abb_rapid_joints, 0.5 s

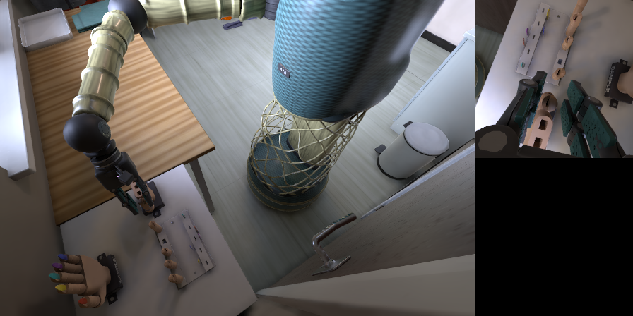R joints 92 22 88 88 -78 -67 -28, 799 130 162, 0 41 -91, 100 2 1, 32. Torso joints 583. Base. Camera 672 472 759, -26 -45 -86, -85 53 -2
MoveAbsJ [91.8,22.2,87.7,87.6,-77.9,-66.8,-28.0], vmax, fine, tool0;
g_MoveTo 32.0;
Set_torso [582.8];
Set_base [0.0,0.0,0.0];

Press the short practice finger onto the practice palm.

MoveAbsJ [90.1,12.7,87.8,80.0,-80.3,-65.0,-24.3], vmax, fine, tool0;
g_MoveTo 29.0;
Set_torso [584.3];
Set_base [-0.1,0.0,0.0];
